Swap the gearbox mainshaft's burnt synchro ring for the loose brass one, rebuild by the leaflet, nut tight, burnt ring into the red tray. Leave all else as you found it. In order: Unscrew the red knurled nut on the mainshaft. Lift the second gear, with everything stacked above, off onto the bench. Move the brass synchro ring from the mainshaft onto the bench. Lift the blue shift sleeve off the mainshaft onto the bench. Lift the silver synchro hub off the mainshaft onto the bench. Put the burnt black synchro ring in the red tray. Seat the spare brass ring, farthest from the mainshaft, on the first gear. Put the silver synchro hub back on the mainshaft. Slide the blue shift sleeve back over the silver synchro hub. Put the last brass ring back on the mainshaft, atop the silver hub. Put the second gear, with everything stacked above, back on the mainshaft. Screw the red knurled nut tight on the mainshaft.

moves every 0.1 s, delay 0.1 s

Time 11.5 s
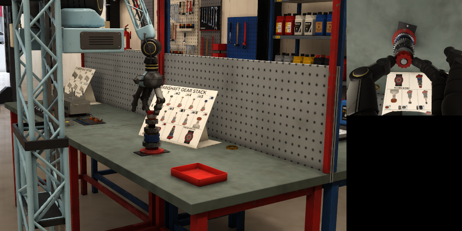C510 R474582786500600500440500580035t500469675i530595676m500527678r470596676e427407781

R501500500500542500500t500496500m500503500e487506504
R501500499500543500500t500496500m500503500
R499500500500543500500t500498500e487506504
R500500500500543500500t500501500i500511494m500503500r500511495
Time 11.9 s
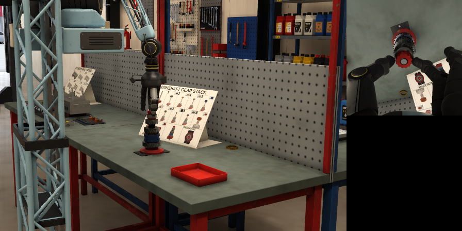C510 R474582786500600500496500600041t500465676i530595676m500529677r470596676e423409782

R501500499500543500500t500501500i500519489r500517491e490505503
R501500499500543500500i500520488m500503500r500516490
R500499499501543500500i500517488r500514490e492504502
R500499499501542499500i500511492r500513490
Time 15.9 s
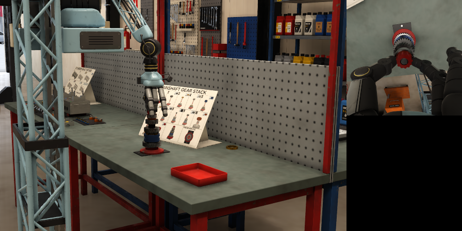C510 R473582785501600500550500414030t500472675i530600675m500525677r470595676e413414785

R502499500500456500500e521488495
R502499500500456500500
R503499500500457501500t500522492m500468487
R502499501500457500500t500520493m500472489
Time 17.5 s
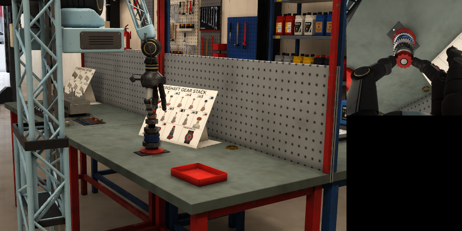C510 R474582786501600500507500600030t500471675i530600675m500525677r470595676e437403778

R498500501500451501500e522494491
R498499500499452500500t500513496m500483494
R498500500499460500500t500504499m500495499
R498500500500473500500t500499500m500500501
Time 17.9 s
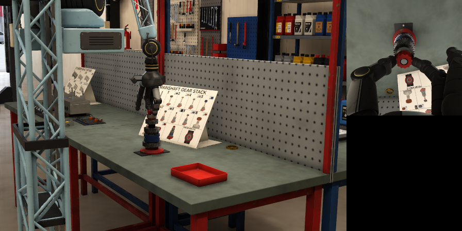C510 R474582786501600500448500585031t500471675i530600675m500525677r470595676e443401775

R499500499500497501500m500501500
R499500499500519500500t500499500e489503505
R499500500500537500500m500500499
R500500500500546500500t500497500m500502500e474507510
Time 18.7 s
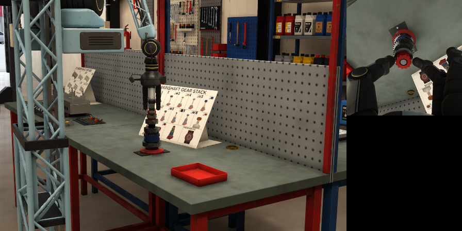C510 R474582786500600500512500599041t500466675i530600675m500530677r470595676e433405779

R500499499501544500500i500518487m500502501r500520488e483506505
R500500499501543500500i500514490r500518488
R500500499500543500500i500511492m500501500r500511492
R500500499500543500500t500499500i500506495m500501500r500507494e486506504
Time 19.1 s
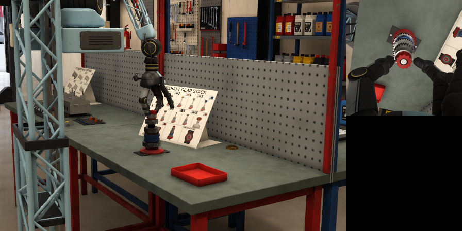C510 R474582786500600500569500572043t500466676i530620661m500532678r470620661e427407781

R500499499500542500500i500503497
R499500499500542500500i500503497r500505496
R501500500500543500500i500505496e490505503
R501500499500543500500r500503497
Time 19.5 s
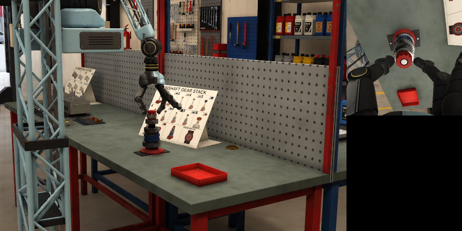C510 R474581786500600500597500526044t500465676i530621660m500532678r470621660e423409782

R499500499500542499500i500502498e489505503
R499500499500542499500
R499500500500542500500e492504502
R500500500501543500500
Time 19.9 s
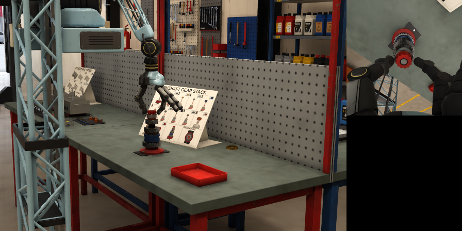C510 R474582785501600500590499457044t500465676i530624657m500532678r470624657e418411783

R500500500501543500500e492504502
R500499500500543500500
R499500500500542500500
R500500500500542499500e494503501
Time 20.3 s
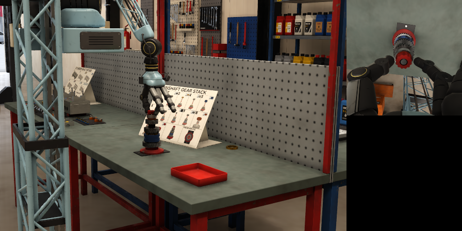C510 R474582786500600500555500416044t500465676i530624657m500532678r470624657e416412784

R500500499500542500500
R499500500500541500500m500499500e493505502
R500500500500541500500t500504500m500496500
R499500501500541500500m500495500e494503501
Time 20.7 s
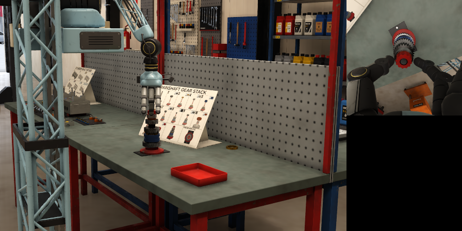C510 R474582786500600500489500401044t500465676i530624657m500532678r470624657e414414785

R500499501500539500500t500504500m500495500
R500499500500534500500t500504500m500496500
R500500500500524500500t500501500m500499500e496502501
R500500499500503500500t500512497i500496503m500481494r500496503
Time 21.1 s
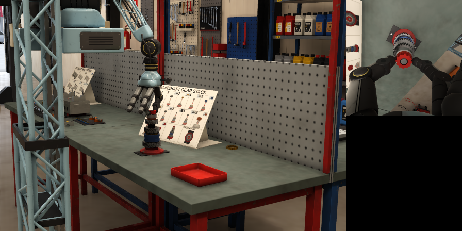C510 R473581786500600500440500420035t500469676i530624657m500527678r470624657e413414785

R500500499500482500500t500523492i500493506m500466485r500493506
R501500499500467500500t500527489i500492506m500461480r500492506e521487495
R501499499500460500500t500523491i500492506m500466484r500492506
R501499499500457500500t500522492i500492506m500468486r500492506
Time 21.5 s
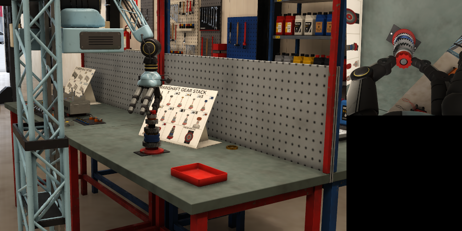C510 R473582786500600500465500406030t500471675i530617663m500524677r470617663e418411783

R501499499500457500500t500520493i500492505m500470488r500492505
R501499499500457500500t500519494i500492505m500471489r500492505e508496498
R501499499500457500500i500492505m500472489r500492505
R501499500500457500500t500518494i500492505m500473489r500492505
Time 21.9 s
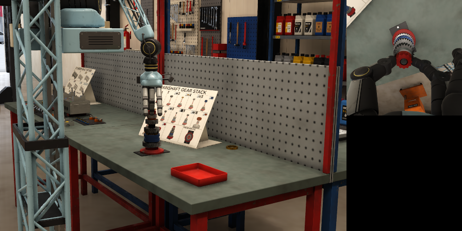C510 R474582785500600500527500404030t500471675i530607670m500525678r470607669e422409782

R501500500500458500500t500517494i500492505m500475490r500492504e511495497
R501499500500458500500t500516495i500493503m500476491r500492504
R501499500500457500500r500494503
R501500500500456501500t500515495i500497501m500477491r500496502e513495496
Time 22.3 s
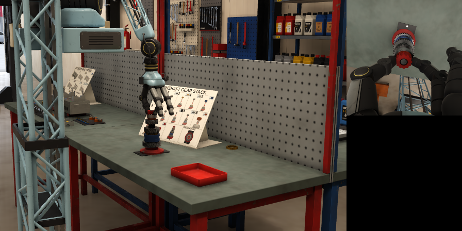C510 R474582785501600500578499437031t500471675i530597675m500525678r470598675e427406781

R501499500500456501500i500498501m500477492
R501499500500456500500m500478492
R501500501500455500500
R501500501500455500500e517494495
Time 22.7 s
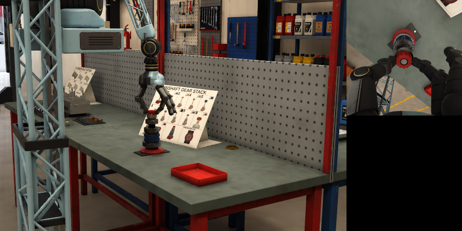C510 R474581786501600500600499497031t500471675i530595676m500525678r470595676e434404778

R500500501499453501500t500514496m500479493
R500500501499452501500
R500500501500449501500
R500500501500448501500
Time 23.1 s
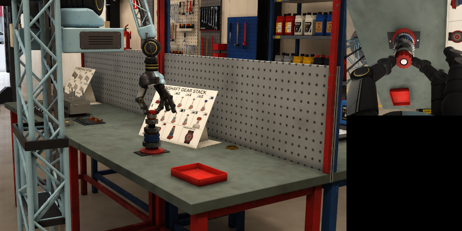C510 R474581786501600499584500554031t500471675i530595676m500525678r470595676e440402777

R500500501500447500500
R499500501500446500500e522496491
R499500500500446501500t500514496m500481493
R499500500499447501500
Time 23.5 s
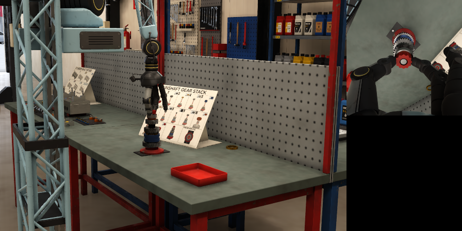C510 R474581786501600500512500599031t500471676i530595676m500525678r470595676e453399771

R499500500499447501500t500513496
R498500500500449500500t500509498m500487496
R499500500500459500500t500503499m500496499
R499500499500471500500t500500499m500501500
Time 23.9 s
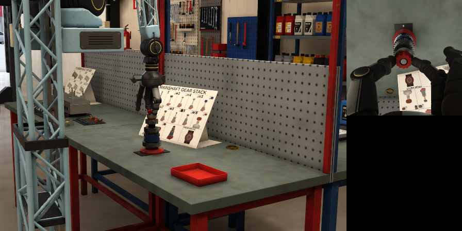C510 R474581786501600500441500581032t500470676i530595676m500525678r470595676e459399769

R499500499500485500500t500499500
Rm500501500
R500500500t500499500
Rt500497500m500503500
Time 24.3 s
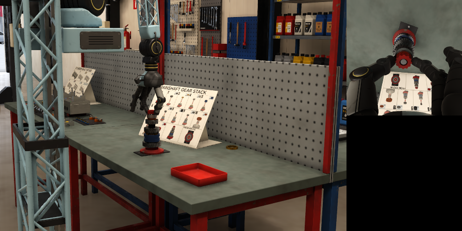C510 R474581786501600500426500568036t500468676i530595676m500527678r470595676e460399768

Rt500495500m500504500
hold
Rt500499500i500511494m500503500r500511494
R500500500500508500500t500501500i500519489r500519489
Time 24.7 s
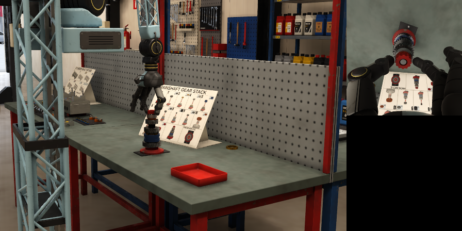C510 R474581786501600500427500568043t500464676i530595676m500531678r470595676e460399768

R500500500500519500500i500520488r500520488
R500500500500533500500i500518488r500517488
R501500499500545500500i500511492r500511492e487502506
R501500499500552500500i500507494r500508494
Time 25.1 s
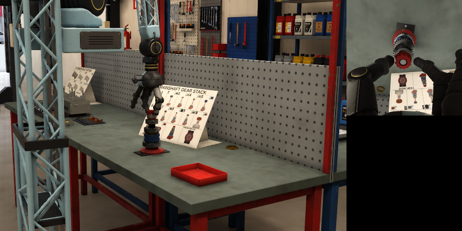C510 R474581786501600500454500589044t500465676i530619662m500532678r470618662e457399770

R500500500500553500500
R501500500500553500500i500503498
R500500499500553500500e478504509
R500500499500553499500
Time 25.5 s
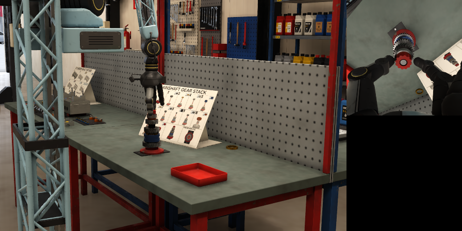C510 R474581786500600500531500595044t500465676i530624657m500532678r470624657e449400773

R500500499500553499500e472506511
R500499499501551500500r500500499e473506510
R500499499501549500500
R500500499500547500500r500502498
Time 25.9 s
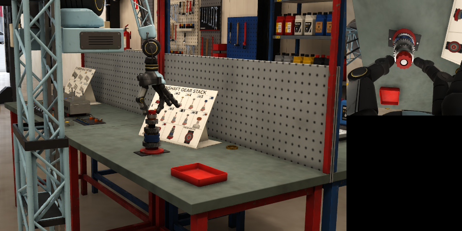C510 R474581786500600500588500547044t500465676i530625657m500532678r470623659e437403777

R500500499500546499500
R500500500500545499500e480507507
R500500500500544500500
R499500499500544500500e483507505
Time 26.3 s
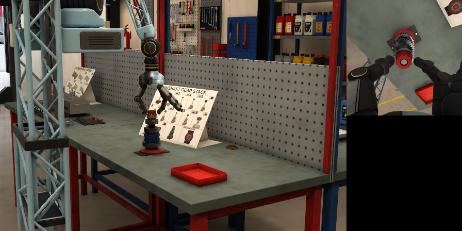C510 R474581786500600500598500482044t500465676i530625657m500532678r470623659e429406780

R500500499500544500500
R499500500500543499500e485506504
R500499500500542499500
R499500500500542500500e487505504
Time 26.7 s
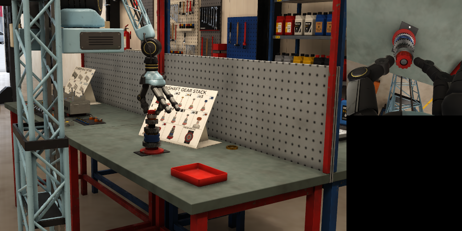C510 R474581786500600500568500427044t500465676i530625657m500532678r470623658e424408782

R500500499500543500500
R499500500500543500500
R500500500500542499500e490504502
R500500500500542499500t500502500m500497500r500502498
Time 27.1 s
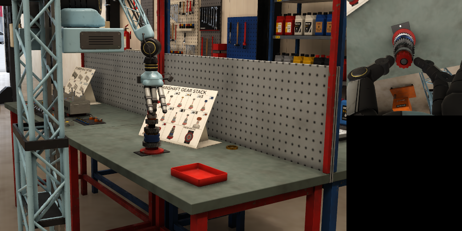C510 R473581786500600500512500401044t500465676i530625657m500532678r470623658e420410783

R499500500501542500500t500505500m500495500e491505502
R500500501501542500500m500495500
R500500500500538500500t500505500m500496500r500502498
R500499500500531500500t500504499i500499501m500493498e493504502
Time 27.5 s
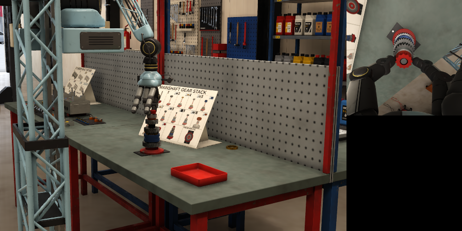C510 R473582786500600500453500412036t500469676i530625657m500528678r470622659e417411783

R500500500500512500500t500515495i500495504m500477491r500499501
R500500499500490500500t500524490i500493506m500463483r500495504
R501500499500472500500t500522492i500492506m500469487r500492507
R501499499500462500500t500523492i500492506m500467486r500491507
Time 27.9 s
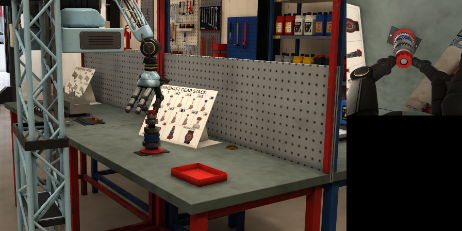C510 R473582786500600500447500415030t500471675i530619662m500525677r470619662e417412784

R501499499500458500500t500522492i500492506m500468486r500492506e506496498
R501499499500457500500t500521493i500492505m500469487
R501499499500457500500i500492505r500497502
R501499499500457500500t500520493i500492505m500470488e507496498
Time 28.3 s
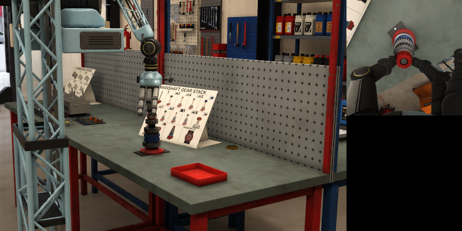C510 R473582786500600500505500400030t500472675i530609669m500525677r470609670e420410783

R502499500500457500500i500492505
R501499500500457500500t500519493i500492505m500471488
R502499500500457500500e511495497
R502499500500457500500
